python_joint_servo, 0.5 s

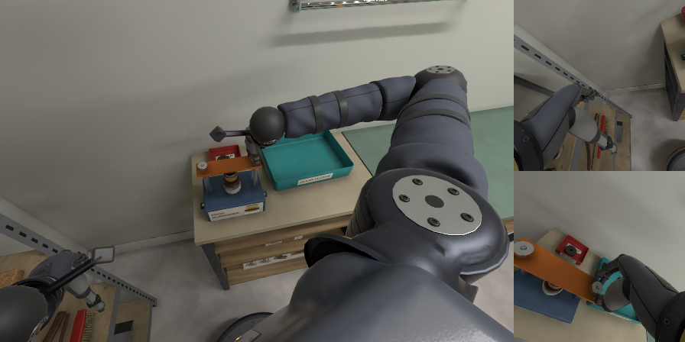R joints 82 78 -97 133 41 -82 96, 442 -351 217, 1 0 -100, 82 -57 0, 18, tips 8 29 123, 24 60 125, 6 63 125, -10 41 57, -21 41 52. L joints 32 33 -49 136 18 -106 60, 421 121 200, 0 0 -100, -100 0 0, 96, tips 15 12 123, 21 -106 124, 4 -106 125, -13 -107 122, -28 -104 102. Torso joints 779. Base. Head -43 50. Camera 107 -52 686, 47 -44 -77, -68 -73 0
right.servo_j([1.434, 1.365, -1.686, 2.314, 0.722, -1.437, 1.669])
right.gripper.move(0.018)
right.move_thumb(0.008, 0.029, 0.123)
right.move_index(0.024, 0.060, 0.125)
right.move_middle(0.006, 0.063, 0.125)
right.move_ring(-0.010, 0.041, 0.057)
right.move_little(-0.021, 0.041, 0.052)
left.servo_j([0.559, 0.581, -0.849, 2.382, 0.311, -1.859, 1.044])
left.gripper.move(0.096)
left.move_thumb(0.015, 0.012, 0.123)
left.move_index(0.021, -0.106, 0.124)
left.move_middle(0.004, -0.106, 0.125)
left.move_ring(-0.013, -0.107, 0.122)
left.move_little(-0.028, -0.104, 0.102)
torso.move(0.779)
base.move(0.000, 0.000, 0.000)
head.move(-0.750, 0.876)

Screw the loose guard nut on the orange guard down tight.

right.servo_j([1.444, 1.273, -1.684, 2.287, 0.763, -1.621, 1.886])
right.gripper.move(0.001)
right.move_thumb(0.026, 0.060, 0.111)
right.move_index(0.021, 0.044, 0.119)
right.move_middle(0.005, 0.047, 0.118)
right.move_ring(-0.010, 0.043, 0.056)
right.move_little(-0.021, 0.041, 0.051)
left.servo_j([0.559, 0.583, -0.847, 2.382, 0.314, -1.857, 1.044])
base.move(0.000, 0.000, -0.001)
